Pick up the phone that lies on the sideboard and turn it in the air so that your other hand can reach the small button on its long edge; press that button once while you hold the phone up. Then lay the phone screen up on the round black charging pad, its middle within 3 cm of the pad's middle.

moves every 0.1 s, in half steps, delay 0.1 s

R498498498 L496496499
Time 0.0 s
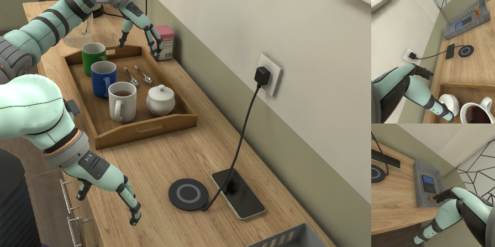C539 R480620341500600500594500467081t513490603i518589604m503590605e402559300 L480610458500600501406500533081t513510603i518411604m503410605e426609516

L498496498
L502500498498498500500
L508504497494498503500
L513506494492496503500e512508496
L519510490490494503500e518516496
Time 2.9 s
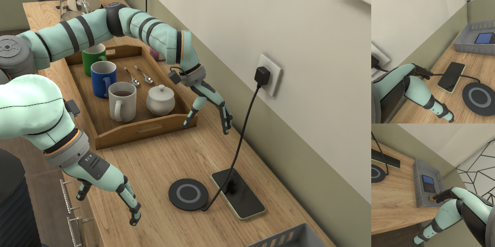C539 R480620341500600500594500467081t513490603i518589604m503590605e402559300 L526636416492594468400493504081t513510603i518411604m503410605e461605490

L498496498
hold
L496494499
L496492497
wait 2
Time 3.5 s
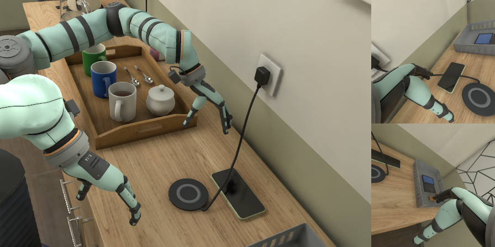C539 R480620341500600500594500467081t513490603i518589604m503590605e402559300 L526636416492594468400493504081t513510603i518411604m503410605e461605490

L510502483506492499500
L524508465512484498500
L536514449516478500500
L544522438520472499500
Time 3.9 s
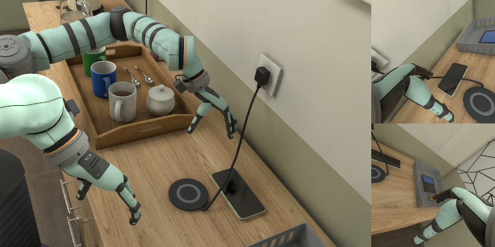C539 R480620341500600500594500467081t513490603i518589604m503590605e402559300 L530638412495596473400493495081t513510603i518411604m503410605e465605485

L552530433522470499500
L554536433522468499500
L556546434522470497500
L557552438520472497500
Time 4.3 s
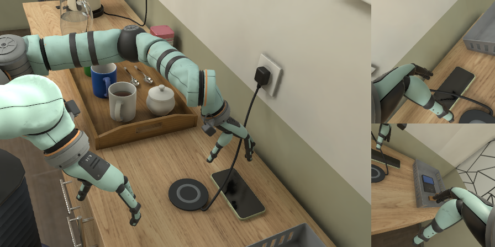C539 R480620341500600500594500467081t513490603i518589604m503590605e402559300 L542646398497599488404494472081t513510603i518411604m503410605e475607461

L548552451516478498500
L534544465512486496500
L522534479507490495500
L515524488503494496500
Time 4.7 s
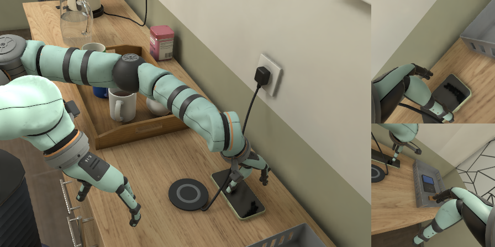C539 R480620341500600500594500467081t513490603i518589604m503590605e402559300 L552657389498600498409497458081t513510603i518411604m503410605e477613434

R498496502 L505512495502498498500
hold
hold
hold
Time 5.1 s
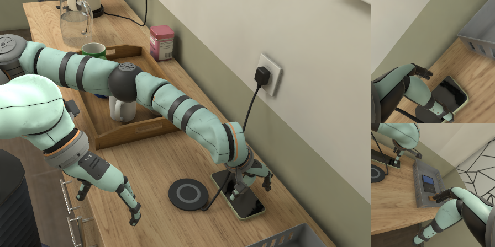C539 R480620341500600500594500467081t513490603i518589604m503590605e402559300 L554660388499600500410499456081t513510603i518411604m503410605e476615427

hold
hold
hold
L495496505
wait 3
